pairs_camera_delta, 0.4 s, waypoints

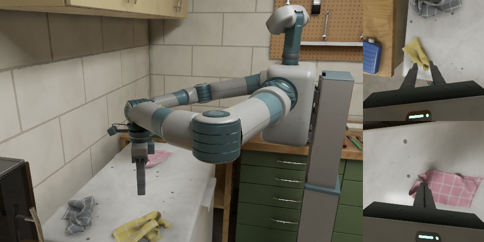R -183 183 1481, -5 98 20, 40 -17 90, 3. L -130 216 979, -1 95 30, -10 -30 95, 39. Base. Camera 665, 1 -95 -30

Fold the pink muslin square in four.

R: position x=+12 y=-35 z=+16 rotation rx=-9.2 ry=-1.2 rz=+3.7 grip=+1 | L: position x=+0 y=+0 z=+0 | base forward=+0 left=+0 turn_left=+0.0
